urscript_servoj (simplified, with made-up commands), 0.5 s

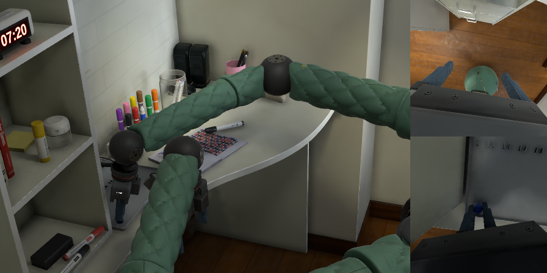R joints 94 17 -97 83 85 -76 43, 887 92 782, 19 9 -98, 40 -92 0, 18. L joints 89 52 -80 126 95 -98 74, 613 188 865, 0 0 -100, 0 -100 0, 110. Torso joints 458. Base. Camera 9 1191 1768, 42 -77 -49, -89 -45 -7
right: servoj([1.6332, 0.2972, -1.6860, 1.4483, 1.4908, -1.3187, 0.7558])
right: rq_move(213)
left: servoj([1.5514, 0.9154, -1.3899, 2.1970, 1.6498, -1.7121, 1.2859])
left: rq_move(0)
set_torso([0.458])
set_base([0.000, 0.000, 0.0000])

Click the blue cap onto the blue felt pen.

right: servoj([1.6787, 0.3390, -1.6493, 1.4607, 1.5271, -1.3759, 0.7463])
right: rq_move(255)
set_base([0.000, 0.000, 0.0002])
